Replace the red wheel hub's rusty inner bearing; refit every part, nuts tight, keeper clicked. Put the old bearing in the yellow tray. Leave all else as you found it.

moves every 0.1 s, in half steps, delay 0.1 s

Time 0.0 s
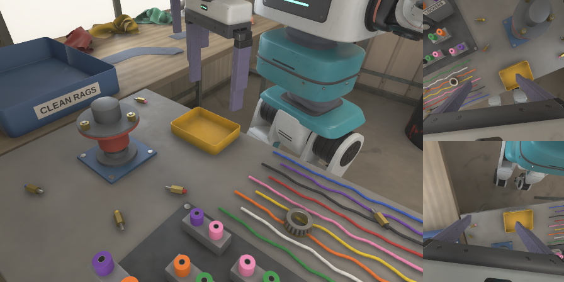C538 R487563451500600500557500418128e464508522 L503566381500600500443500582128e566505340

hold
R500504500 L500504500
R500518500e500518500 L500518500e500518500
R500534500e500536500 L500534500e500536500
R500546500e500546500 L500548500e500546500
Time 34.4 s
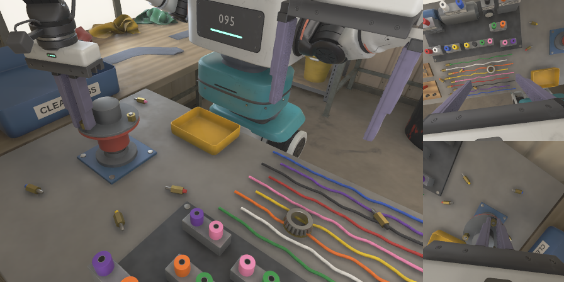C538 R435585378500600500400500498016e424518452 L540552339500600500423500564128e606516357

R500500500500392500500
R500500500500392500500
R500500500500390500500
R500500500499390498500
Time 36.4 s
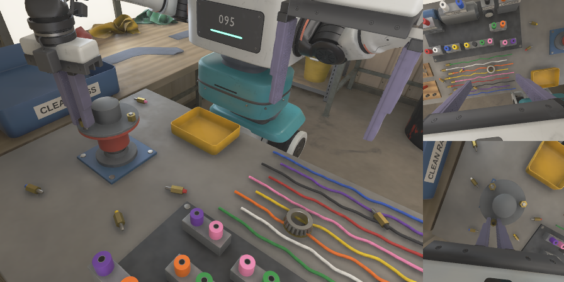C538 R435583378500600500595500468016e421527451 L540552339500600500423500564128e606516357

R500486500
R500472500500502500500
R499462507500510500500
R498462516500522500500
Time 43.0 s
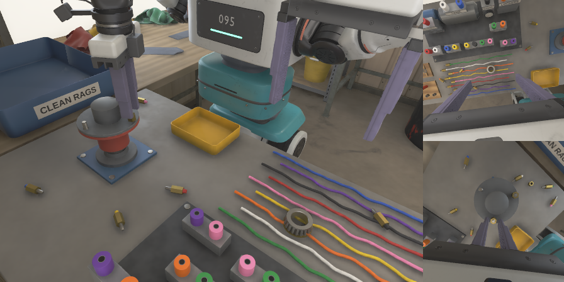C538 R458584387500600500514500599027e434501456 L540552339500600500423500564128e606516357

R500516500
hold
hold
R500500500500500500473
hold
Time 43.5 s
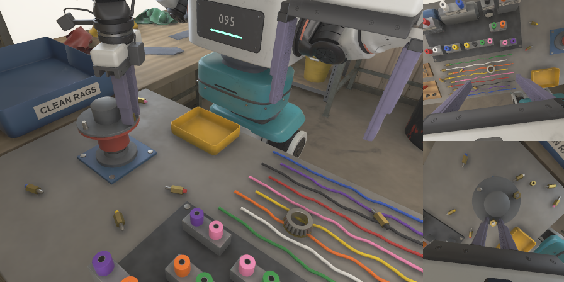C538 R458586387500600500514500599027e434502456 L540552339500600500423500564128e606516357

hold
hold
hold
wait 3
R500500500500472500500
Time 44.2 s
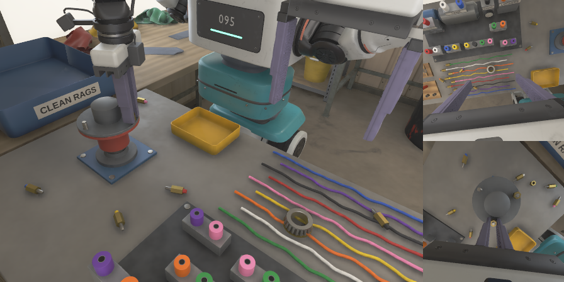C538 R458586387500600500512500599016e434502456 L540552339500600500423500564128e606516357

R500500500500442500500
R500500500500416500500
R500500500500400500500
R500500500500392500500e483522496
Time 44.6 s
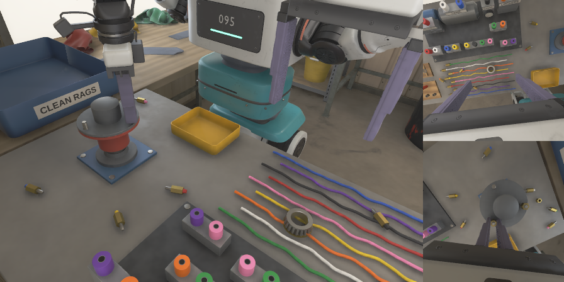C538 R458586387499600500457500590016e430506456 L540552339500600500423500564128e606516357

R500500500502392499500
R500500500502392499500
R501498502500390500500
R501498502500390500500
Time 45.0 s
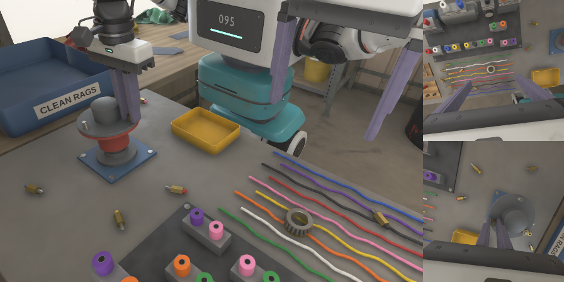C538 R458586387499600500405500530016e426512455 L540552339500600500423500564128e606516357

R500498500502392499500
R500498500502392499500e491520495
R500498500500390500500
R500498500500390500500
